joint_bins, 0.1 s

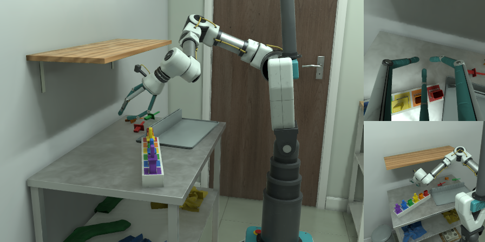R joints 121 -3 -108 107 66 -83 -135, 622 194 172, 70 -4 -71, -26 -94 -21, 34, tips 0 -24 200, 20 12 199, -21 11 200. Torso joints 260. Base. Camera 93 1641 567, 20 -94 -27, -98 -21 1

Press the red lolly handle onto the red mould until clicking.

126 128 125 122 137 119 128 51 128 128 128 128 128 128 128 128 128 128 128 128 128
